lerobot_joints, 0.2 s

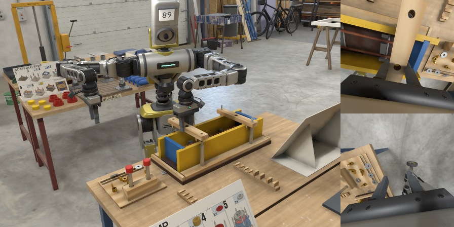R joints 82 103 -76 130 -84 93 100, 268 -401 1029, 1 1 -100, -96 -29 -1, 50. L joints 86 15 -87 93 -94 92 99, 420 0 985, 1 0 -100, 35 -94 0, 39. Torso joints 452. Base. Camera 1664 -359 1604, -90 21 -39, 24 97 -5
{"right_j1.pos": 82.2, "right_j2.pos": 103.1, "right_j3.pos": -75.9, "right_j4.pos": 129.9, "right_j5.pos": -84.2, "right_j6.pos": 93.3, "right_j7.pos": 100.1, "right_grip.pos": 45, "left_j1.pos": 85.7, "left_j2.pos": 14.6, "left_j3.pos": -86.9, "left_j4.pos": 93.4, "left_j5.pos": -94.4, "left_j6.pos": 92.2, "left_j7.pos": 99.2, "left_grip.pos": 36, "t1.pos": 451.5, "forward.pos": 0.0, "left.pos": 0.0, "turn_left.pos": 0.0}

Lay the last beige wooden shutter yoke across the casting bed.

{"right_j1.pos": 82.2, "right_j2.pos": 103.1, "right_j3.pos": -75.9, "right_j4.pos": 129.9, "right_j5.pos": -84.2, "right_j6.pos": 93.3, "right_j7.pos": 100.1, "right_grip.pos": 45, "left_j1.pos": 84.1, "left_j2.pos": 14.6, "left_j3.pos": -88.1, "left_j4.pos": 93.2, "left_j5.pos": -96.0, "left_j6.pos": 90.8, "left_j7.pos": 99.1, "left_grip.pos": 27, "t1.pos": 451.5, "forward.pos": 0.1, "left.pos": 0.0, "turn_left.pos": 0.0}
